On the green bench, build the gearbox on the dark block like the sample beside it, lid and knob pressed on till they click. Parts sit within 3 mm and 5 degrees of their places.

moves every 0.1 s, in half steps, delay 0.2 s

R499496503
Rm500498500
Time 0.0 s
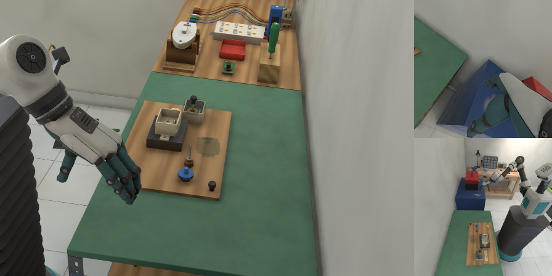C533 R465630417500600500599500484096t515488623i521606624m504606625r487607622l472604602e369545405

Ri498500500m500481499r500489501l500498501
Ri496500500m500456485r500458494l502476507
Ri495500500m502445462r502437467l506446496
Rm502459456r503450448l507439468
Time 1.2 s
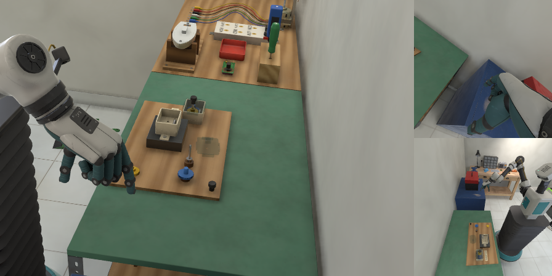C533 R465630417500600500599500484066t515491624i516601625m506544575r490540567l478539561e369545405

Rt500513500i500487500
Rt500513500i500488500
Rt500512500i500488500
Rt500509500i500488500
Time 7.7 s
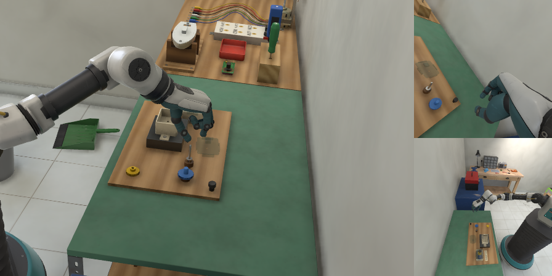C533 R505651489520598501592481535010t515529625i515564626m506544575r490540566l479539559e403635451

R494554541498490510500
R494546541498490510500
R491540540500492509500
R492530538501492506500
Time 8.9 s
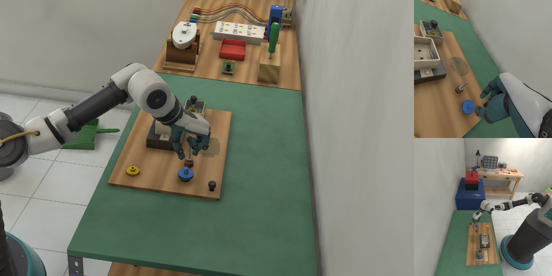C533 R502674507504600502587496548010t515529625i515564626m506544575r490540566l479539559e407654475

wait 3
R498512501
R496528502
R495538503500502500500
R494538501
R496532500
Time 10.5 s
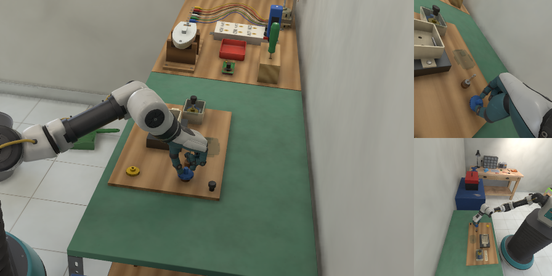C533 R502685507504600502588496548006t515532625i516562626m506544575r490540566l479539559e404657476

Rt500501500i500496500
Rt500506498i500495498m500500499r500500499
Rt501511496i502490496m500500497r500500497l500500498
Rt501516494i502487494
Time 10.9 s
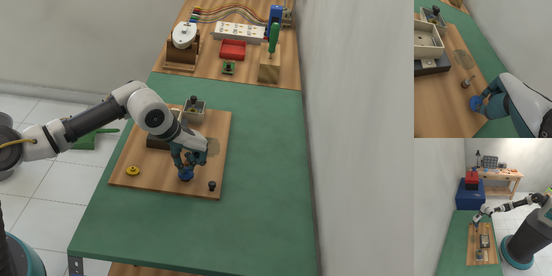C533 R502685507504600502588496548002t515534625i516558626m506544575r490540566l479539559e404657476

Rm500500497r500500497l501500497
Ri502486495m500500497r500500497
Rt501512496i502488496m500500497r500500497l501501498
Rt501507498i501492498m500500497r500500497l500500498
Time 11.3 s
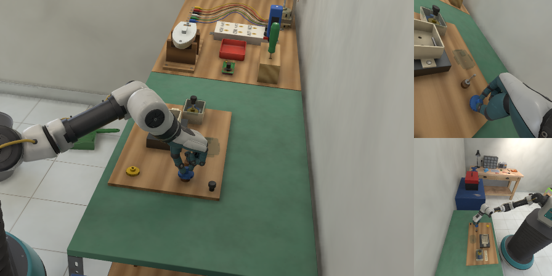C533 R502685507504600502588496548000t515536624i516557625m506544571r490540563l479539557e404657476

Rt501506499i501493498m500500497r500500497l500500498
Rm500500497l500500498
R498490501t502507498m500500497r500501498l500501499
R498480501l500501499
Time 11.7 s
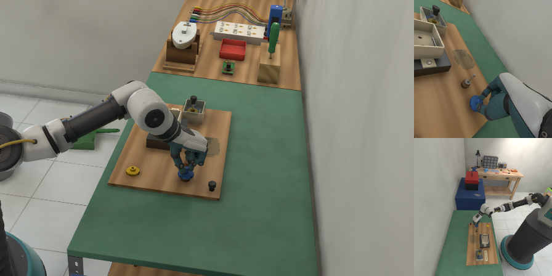C533 R502685507504600502588496548000t514535624i516557626m506544568r490540560l479539554e404657476

R496466502
R496456505r500502500
R492446520
R486438543500498500500
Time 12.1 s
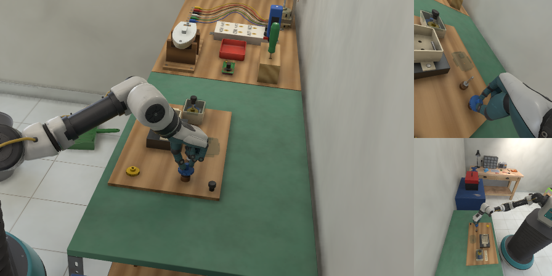C533 R502682507504600502588496548000t515535624i516558626m506544565r490541558l479540553e405657476

R478440572
R472452595500498500500
R469464606500498500500
R468470609500496500500
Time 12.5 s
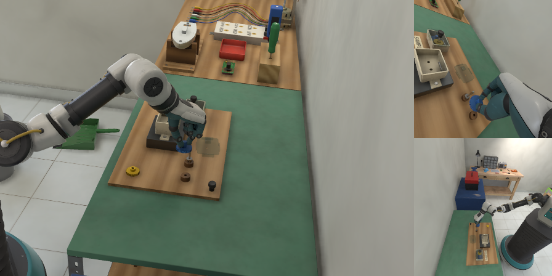C533 R500671515504600502587495548000t515535624i516558626m506544565r490542558l479540553e407656480

R468472609
R468472609
R469484601498498501500
R471504589
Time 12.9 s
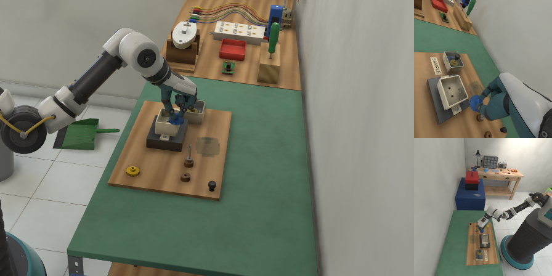C533 R493665540504600503586495550000t515535624i516558626m506544565r490542558l479540553e408661502

R480522562500498500500
R490532532
R496528509
hold
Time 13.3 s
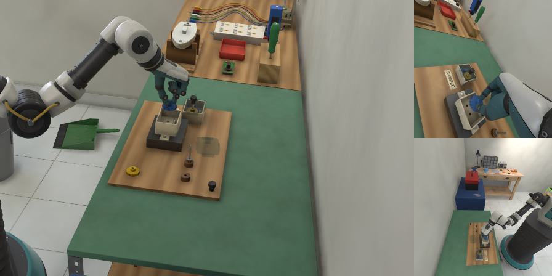C533 R488667555504600502586496551000t515535624i516558626m506544565r490542558l479540553e405663521

hold
hold
R496508502
R496520500501500497500
R496524500
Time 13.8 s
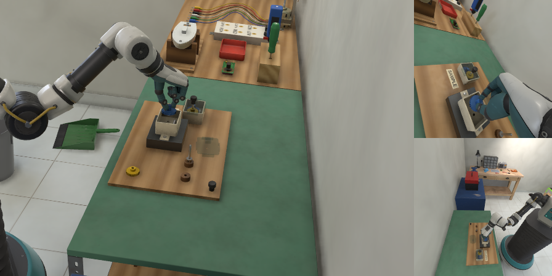C533 R488670556504600502586496551000t515535624i516558626m506544565r490542558l479540553e403665522

R496516500
R496510502
R496508502
hold
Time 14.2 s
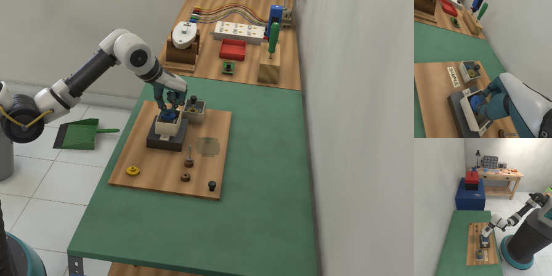C533 R488674556505600503586495551000t515535624i516558626m506544565r490542558l479540553e400667521

R498498501
hold
hold
R498502501
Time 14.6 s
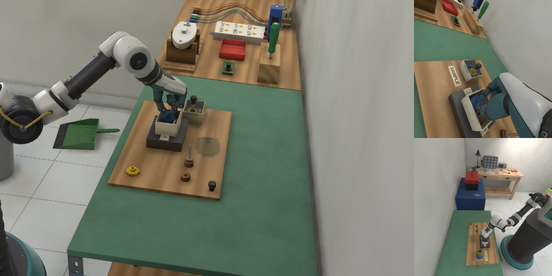C533 R488676556505600503586495551000t515535624i516558626m506544565r490542558l479540553e400667521

R498506501t501505499i501495499
R496508502t500502500i500498500
Rt500499500i500501500
Rt500497500i499503500
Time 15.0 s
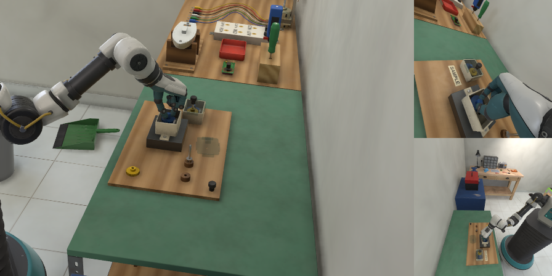C533 R488677556505600503586495551001t515535624i516558626m506544565r490542558l479540553e399668521

R497498499t500497499
Ri500503500
Rt500499500m500500502r500500502l500500502
Rm500499505r500498503l500500503
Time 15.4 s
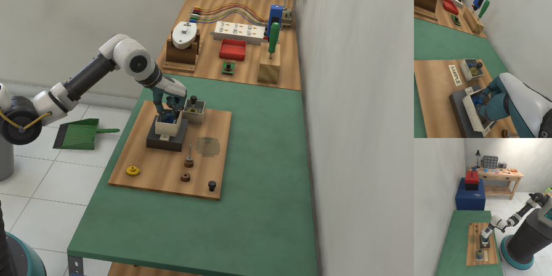C533 R488678556505600503586495551004t515533624i515560626m506544565r490542558l479540553e399668521

R499484498m500500504r500499503l500499503
R503462492m500501504l500500503
R512450471i500500499m500501503r500500502l500500502
R525454440500502500500l500500502
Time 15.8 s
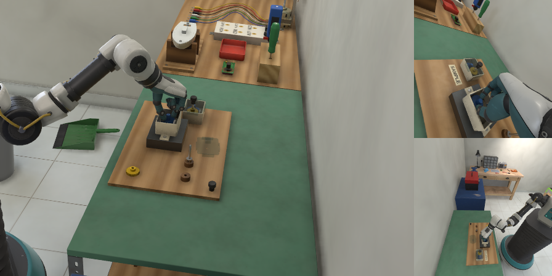C533 R488678556505600503586495551006t515531624i516562626m506543569r490541561l478540555e399668520

R537472414m500500502r500500502
R545486398500502500500m500500502r499500502l500500501
R545500398500502500500l501500501
R542504407501504502500m500499501r500500502
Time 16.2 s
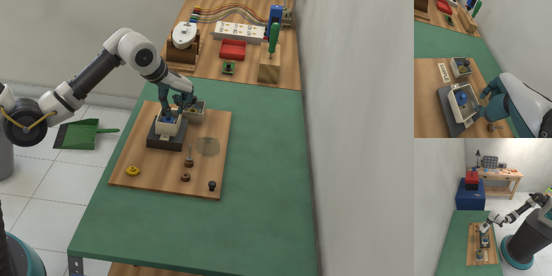C533 R493669545504600502586495550006t515531624i516562625m506544572r490541563l478540558e406664511

R533508425
R521514449r500499501l500499501
R510516475
R502508490
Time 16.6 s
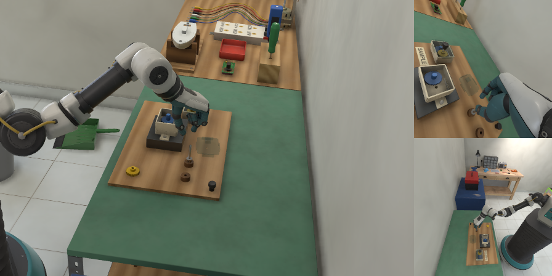C533 R502671526503600503587496549006t515531624i516562625m507544574r490541566l479540559e411658494

hold
hold
hold
R496510502497502499500
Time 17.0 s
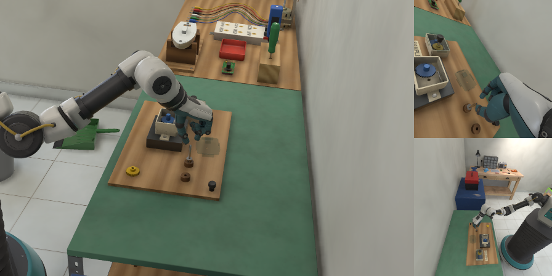C533 R504673522503600503587496549006t515531624i516562625m507543574r490540566l478539560e410657491

R496522502
R496530500
R497524499
R496522500
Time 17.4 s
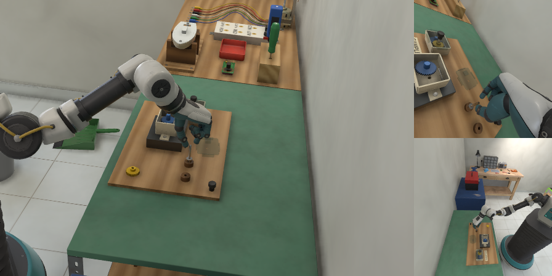C533 R504677522504600502588496548006t515531624i516562625m507543574r490540566l478539560e410658492

R496518502
R498510501
R498502501
hold
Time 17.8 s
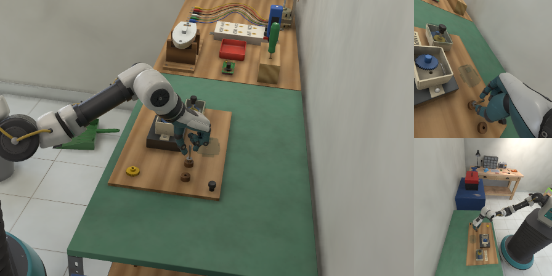C533 R504682522504600502588496548006t515531624i516562625m507543574r490540566l478539560e408660491

Rt501505500i500497500
hold
Rt500505500i500496500
Rt500505500i500496500
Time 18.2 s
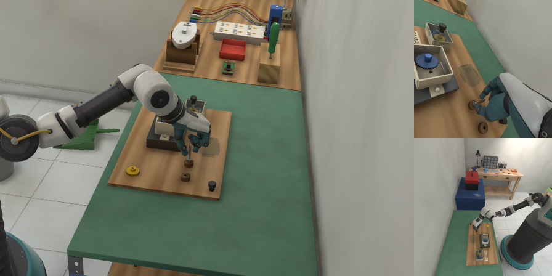C533 R504682522504600502588496548003t515534625i516561625m507543574r490540566l478539560e408660492

Rt500505500i500496500
Rt500505500i500496500
Rt500502499i500498499
Rt500506498i501494498m500500499r500500499l501500499
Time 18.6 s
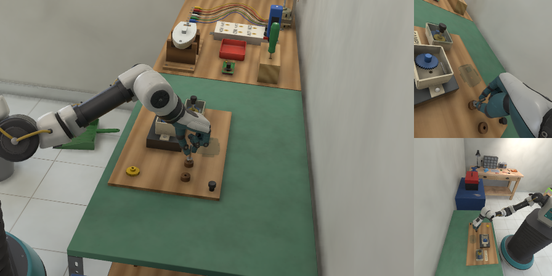C533 R504682522504600502588496548000t515539625i516557626m507543574r490540566l478539560e408660492

Rt501510496i502490496m500500497r500500497l501500497
Ri502491497
Rt501510497i501490497m500500497r500500497l501500497
Rm500500497r500500497l501501497
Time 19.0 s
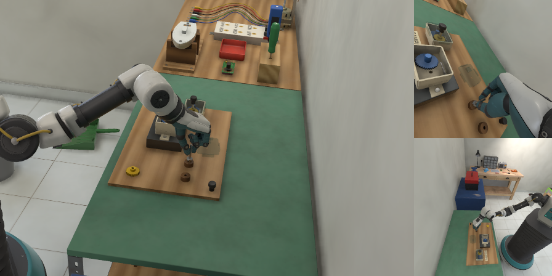C533 R504682522504600502588496548000t515540624i516556625m507543573r490540565l479539559e408660492

Ri501490497m500500497
Rm500500497r500500497l500500498
Rt501510496m500500497r500501497l500500498
hold
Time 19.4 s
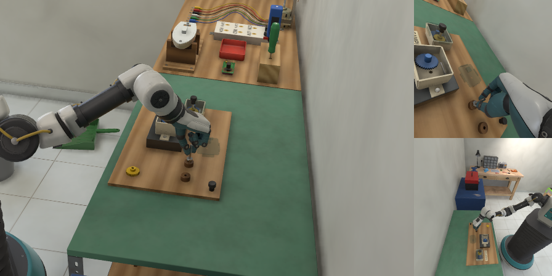C533 R504682522504600502588496548000t515540625i516556625m507544569r490540561l479540555e408660492

R498490501m500500497r500501498l500501498
R498480501
R496468502
R496460502m500501498r500501499l500501499
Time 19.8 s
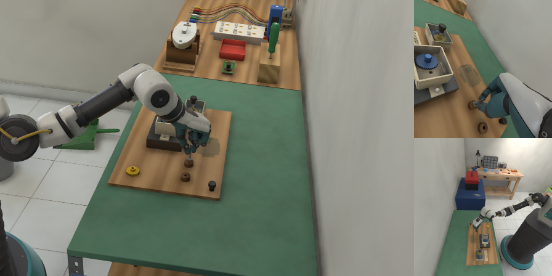C533 R504681522504600502588496548000t515540624i516556626m507544565r490541558l479540552e408660492

R489452514
R477446534500498500500
R463446559r499501499
R453450576500496500500
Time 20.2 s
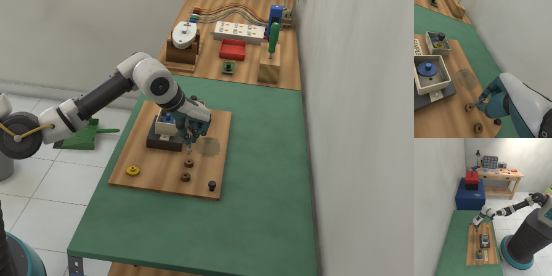C533 R503674524504600502588496548000t515540624i516556626m507545563r490542557l478541551e409659492

R447454585
R447454585498496501500
R452470577
R461498560500496500500
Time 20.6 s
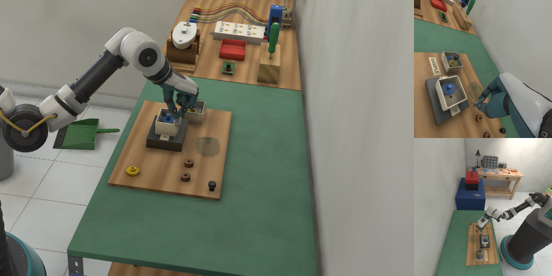C533 R493664539504600502587495550000t515540624i516556626m507545563r490542556l478541551e409661503

R474522538
R488532515
R496524502
R497512499
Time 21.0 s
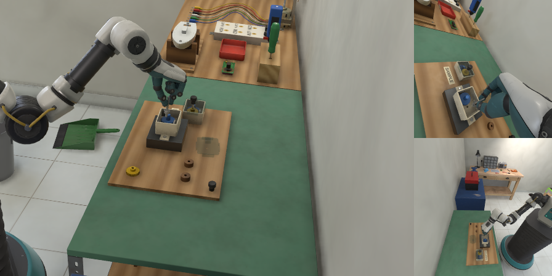C533 R487665550504600502586496552000t515540624i516556626m507545563r490542556l478541551e405664516

hold
hold
hold
R498500501501500497500
R497504499504500494500
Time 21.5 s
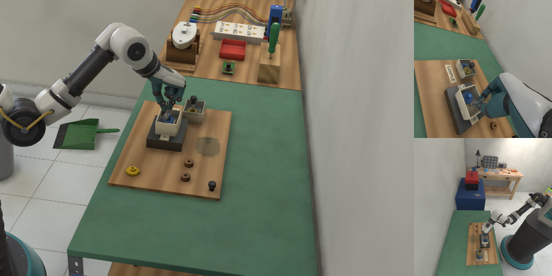C533 R487668550504600502586496552000t515540624i516556626m507545563r490542556l478541551e403666516

R496506500504500491500
R496506500506500490500
R496510500
R497512499501500497500
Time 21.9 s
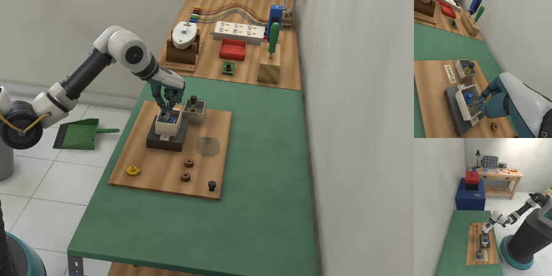C533 R487669550507600504585492552000t515540624i516556626m507545563r490542556l478541551e401667514

R498510501
R499506503
R496502502t502509497i502490496r500501500
hold
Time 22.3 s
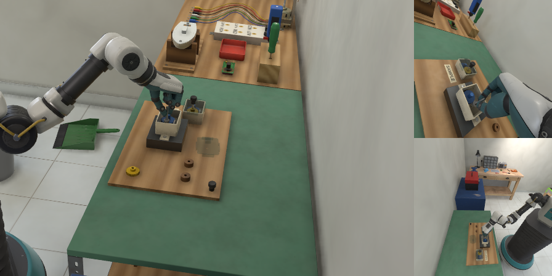C533 R487671550510599505585489551000t515540624i516556626m507545563r490542556l478541551e399669512

hold
hold
R498502501
R498506501t501508498i501493498
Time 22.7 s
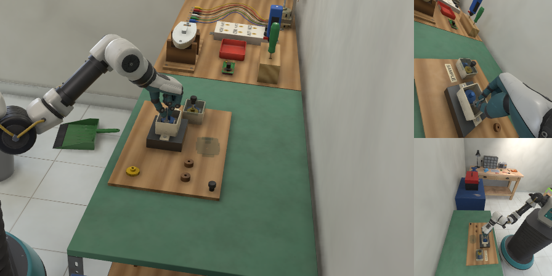C533 R487673550510599505585489551000t516539624i517555625m507545563r490543556l478541551e398669512

R498508501t500503499i500498499
Rt500499500i500501500
Rt500497500i500503500
Rt500495500i500504500
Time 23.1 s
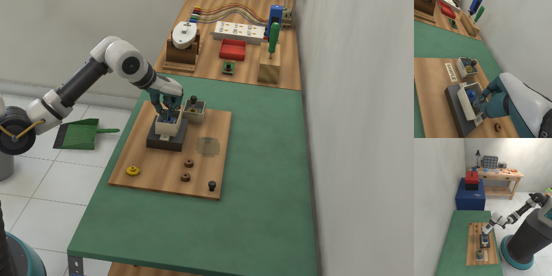C533 R487674550510599505585489551000t516539624i517556625m507545563r490543556l478541551e398670512

hold
Rt500496500m500500502r500499502l500499502
Ri499501500m500499507r500500504l501498505
R496490502i499501500m500500505r500499504l500499504
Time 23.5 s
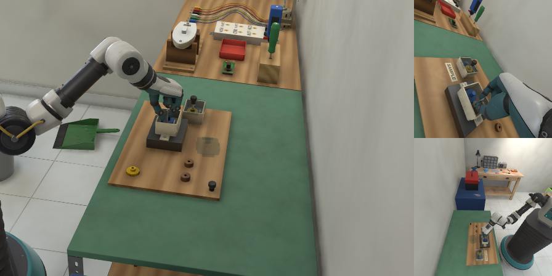C533 R487674550510599505585489551002t515535624i516560625m507545563r490543556l478541551e398670512

R496480502m500500503r500497504
R498476501m500498504r500498504l500500502
Rm500498504r500499505
hold
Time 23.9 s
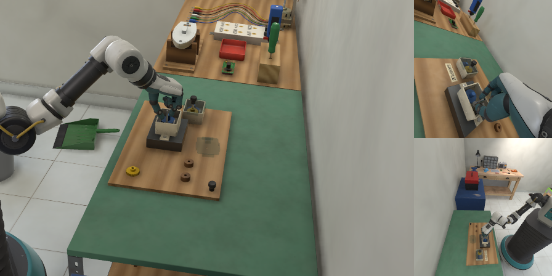C533 R487673550510599505585489551005t515533624i516561625m507544568r490541561l478540555e398670513

Rm499500502l501500502
Rm499501502
hold
Rt499495501i499507501l500500501
Rt499482503i498521503
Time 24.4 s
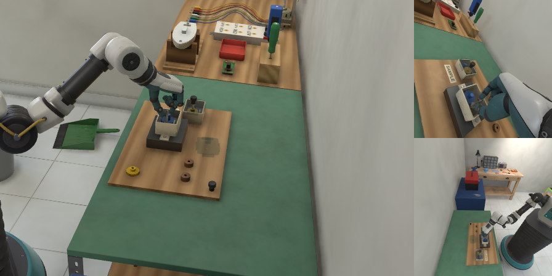C533 R487671550510599505585489551004t515532624i516561625m506543573r490540566l479540558e399669513

Rt500467501i499535500l500499501
Rt500463498i500535497
Rt500472496i501523496
Rt500485497
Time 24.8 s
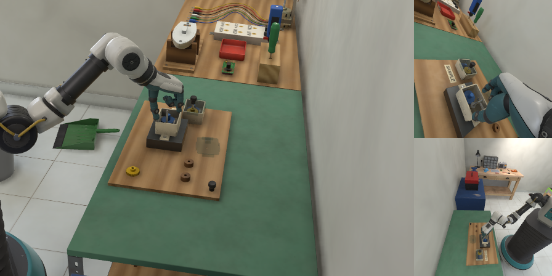C533 R487671550510599505585489551042t515509627i514589627m506543574r490540566l478539559e399669513

Ri501503499
hold
hold
hold
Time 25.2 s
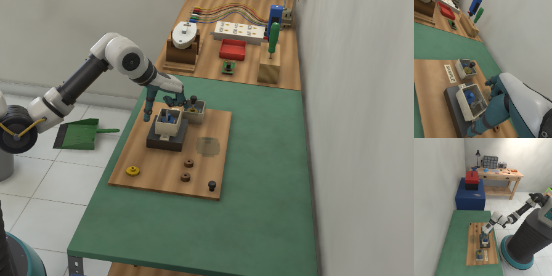C533 R487671550510599505585489551071t515488623i515605624m506543574r490540566l478539560e399669513

R495484498
R493476490500502500500t500511502i499490502
R487478475498502501500t500517500i499483498
R481490463497504504500t500515498i500484497
R477504451498504505500t500511493i500488489
